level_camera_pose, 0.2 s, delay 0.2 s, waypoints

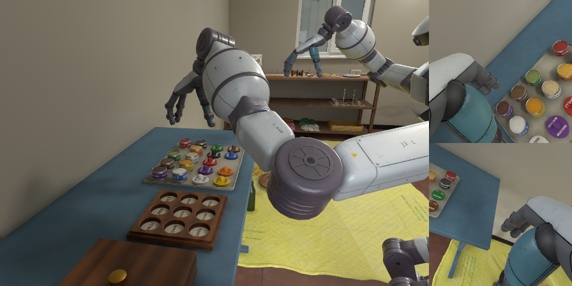R 397 147 1272, 0 100 0, -91 0 41, 119, tips 21 -14 152, 30 130 154, 6 130 155. L -77 242 868, 4 100 -1, 85 -4 -52, 119, tips 22 14 152, 30 -130 154, 6 -130 154. Base. Camera 1265, -1 35 94, 100 2 0
R599537568500600500409500541119t500500500i500500500m500500500 L481561467504600499585496448119t500500500i500500500m500500500 B500500500

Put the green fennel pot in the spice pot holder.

L468568487505600499572496430119
